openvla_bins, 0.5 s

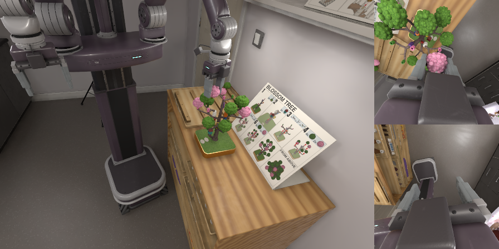R -415 -114 583, -6 76 65, -86 28 -42, 94. L 99 -127 738, -6 77 64, -77 37 -52, 49. Base. Camera 701, 6 -76 -65

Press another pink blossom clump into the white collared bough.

128 128 128 128 128 128 255 125 131 126 128 127 129 106 128 128 128
